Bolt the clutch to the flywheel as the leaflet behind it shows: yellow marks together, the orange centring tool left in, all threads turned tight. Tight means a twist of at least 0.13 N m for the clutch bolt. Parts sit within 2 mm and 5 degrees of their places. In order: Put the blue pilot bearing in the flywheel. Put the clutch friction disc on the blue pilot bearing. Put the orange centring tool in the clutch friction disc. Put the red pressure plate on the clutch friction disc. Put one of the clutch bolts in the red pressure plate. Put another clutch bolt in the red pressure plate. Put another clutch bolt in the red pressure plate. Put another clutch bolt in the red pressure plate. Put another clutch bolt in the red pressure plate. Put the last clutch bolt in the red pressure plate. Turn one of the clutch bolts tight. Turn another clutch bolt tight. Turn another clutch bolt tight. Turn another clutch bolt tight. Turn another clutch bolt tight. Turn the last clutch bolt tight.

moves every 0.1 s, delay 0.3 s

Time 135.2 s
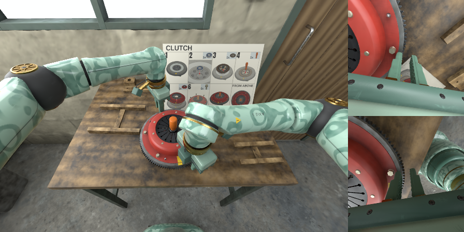C550 R515609294500600500551500414017e588560298 L480610354500600500450500586017e425544307 E500550

R481500493 L520501506
R485500490 L517500510
R497499492 L505499508
R511498499 L489499500
R518499507 L482499491
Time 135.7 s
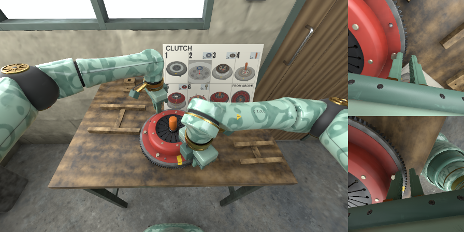C550 R513610294501600499551498414016e584560300 L483610353500600501450499586016e429544307 E500550

R511500512 L489500488
R499501510 L501501489
R487501501 L513501498
R481501493 L520500506
R485500490 L516500510
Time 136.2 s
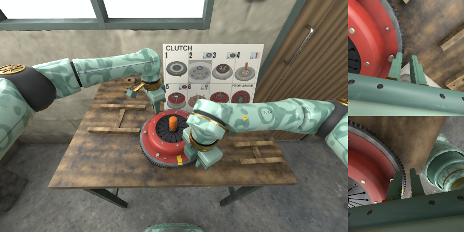C550 R517610297500600499551499414017e589559298 L479610351500600501450500586017e423544307 E500550

R497499492 L504499508
R511499499 L489498500
R517499507 L482498491
R510500511 L490500488
R498501509 L502502490
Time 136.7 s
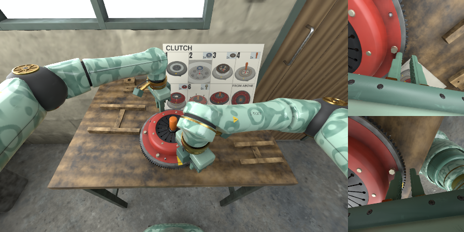C550 R514609293500600500551499414017e586560299 L483610354500600500450500586017e428545307 E500550

R487501501 L514502498
R481501494 L519501506
R486500491 L515500509
R497499492 L504499508
R511499498 L490499501
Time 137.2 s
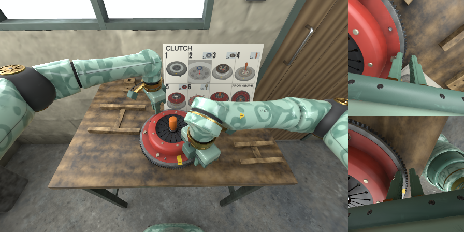C550 R515610296501600499550498414015e585560300 L481610352499600501449499586016e427545307 E500550

R517499506 L483499492
R510501511 L489501487
R498502510 L501501489e494496499
R487501502 L513501498
R482500494 L519500506
